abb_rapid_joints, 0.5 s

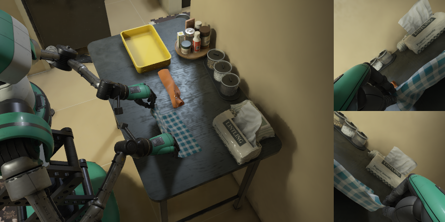R joints 14 57 -28 130 9 -59 53, 492 -210 116, 33 0 -94, 94 7 33, 0, tips 15 41 125, 20 53 126, 5 44 124, -12 47 121, -28 49 110. L joints 45 30 -65 119 -5 -83 66, 495 20 115, 33 1 -94, -94 6 -33, 0, tips 14 -41 125, 22 -53 126, 4 -52 126, -13 -47 121, -28 -49 109. Torso joints 241. Base. Camera 278 -775 1127, 21 58 -79, 93 -37 -2
T_ROB_R: MoveAbsJ [14.2,57.2,-28.3,129.8,9.4,-58.8,53.3], vmax, fine, tool0;
T_ROB_R: g_MoveTo 0.0;
T_ROB_R: Set_thumb [14.7,40.8,124.6];
T_ROB_R: Set_index [20.4,52.5,126.2];
T_ROB_R: Set_middle [4.7,44.5,124.4];
T_ROB_R: Set_ring [-12.1,47.0,121.4];
T_ROB_R: Set_little [-27.9,49.2,109.5];
T_ROB_L: MoveAbsJ [44.8,29.8,-65.2,118.8,-5.0,-82.7,66.0], vmax, fine, tool0;
T_ROB_L: g_MoveTo 0.0;
T_ROB_L: Set_thumb [14.1,-40.6,125.3];
T_ROB_L: Set_index [21.8,-53.3,126.4];
T_ROB_L: Set_middle [4.4,-52.1,126.4];
T_ROB_L: Set_ring [-13.0,-47.3,121.2];
T_ROB_L: Set_little [-28.0,-49.3,109.3];
Set_torso [241.2];
Set_base [0.0,0.0,0.0];

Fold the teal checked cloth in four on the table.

T_ROB_R: MoveAbsJ [9.2,60.9,-28.0,133.5,12.3,-61.6,54.7], vmax, fine, tool0;
T_ROB_R: Set_thumb [16.8,56.7,118.8];
T_ROB_R: Set_index [20.4,41.6,122.3];
T_ROB_R: Set_middle [4.7,43.2,123.9];
T_ROB_R: Set_little [-27.4,49.9,109.5];
T_ROB_L: MoveAbsJ [41.1,30.6,-66.0,122.2,-2.4,-86.8,66.5], vmax, fine, tool0;
T_ROB_L: Set_thumb [16.4,-58.5,119.0];
T_ROB_L: Set_index [20.3,-42.1,122.6];
T_ROB_L: Set_middle [4.2,-46.8,123.7];
T_ROB_L: Set_ring [-12.9,-47.5,121.6];
T_ROB_L: Set_little [-27.9,-49.6,109.3];
Set_base [0.0,-0.2,0.0];
